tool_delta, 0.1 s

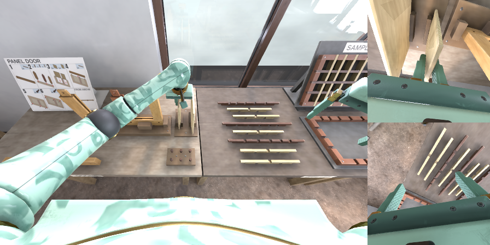R 420 284 184, 0 100 0, -71 0 71, 110. L -22 448 432, -3 97 25, -100 -3 0, 15. Base. Head 0 55. Camera 612, 0 82 57, 100 0 0

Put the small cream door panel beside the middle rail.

R500500500 L492502462500500502485 B500500500
